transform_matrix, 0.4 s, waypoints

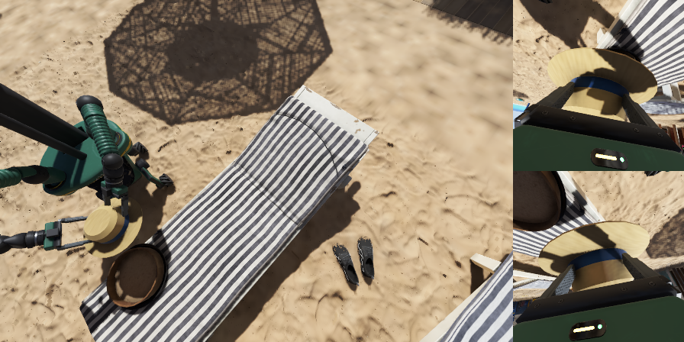R 583 -78 670, 28 68 -68, -93 38 -1, 103. L 584 63 670, 27 -68 -68, 93 37 0, 105. Base. Camera 1220 507 1532, -31 20 -93, 69 72 -7
right matrix: -0.249 -0.927 0.281 0.583 -0.628 0.376 0.682 -0.078 -0.737 -0.007 -0.676 0.670; gripper: 0.103
left matrix: -0.245 0.930 0.273 0.584 0.630 0.367 -0.684 0.063 -0.737 0.005 -0.676 0.670; gripper: 0.105
base: 0.000 0.000 0.000

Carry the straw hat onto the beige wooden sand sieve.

right matrix: -0.226 -0.940 0.256 0.580 -0.630 0.342 0.698 -0.068 -0.743 -0.003 -0.669 0.670; gripper: 0.101
left matrix: -0.227 0.940 0.255 0.582 0.629 0.342 -0.699 0.054 -0.744 0.001 -0.669 0.670; gripper: 0.103
base: 0.015 -0.009 -0.014
